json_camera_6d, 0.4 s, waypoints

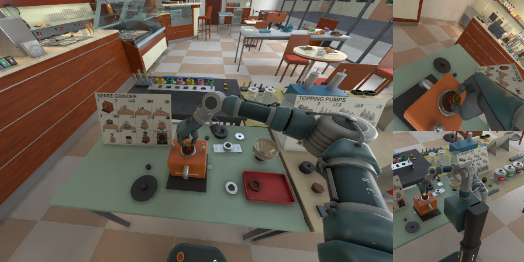R -38 57 567, 1 69 72, -99 10 -8, 9, tips 15 30 124, 15 64 125, 6 45 63, -10 43 56, -22 41 51. Base. Head 6 46. Camera 634, 0 -69 -72
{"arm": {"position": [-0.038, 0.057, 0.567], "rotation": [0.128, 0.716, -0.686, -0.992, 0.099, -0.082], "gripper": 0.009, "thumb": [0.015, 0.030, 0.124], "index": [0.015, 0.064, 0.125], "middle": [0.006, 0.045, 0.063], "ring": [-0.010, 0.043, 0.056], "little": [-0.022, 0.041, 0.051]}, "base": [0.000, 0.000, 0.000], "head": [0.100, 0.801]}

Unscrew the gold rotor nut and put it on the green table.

{"arm": {"position": [-0.039, 0.056, 0.567], "rotation": [0.861, 0.364, -0.356, -0.509, 0.620, -0.597], "gripper": 0.000, "thumb": [0.015, 0.047, 0.119], "index": [0.018, 0.045, 0.119], "middle": [0.006, 0.044, 0.063], "ring": [-0.010, 0.043, 0.056], "little": [-0.021, 0.041, 0.052]}, "base": [0.000, 0.000, 0.000], "head": [0.100, 0.801]}
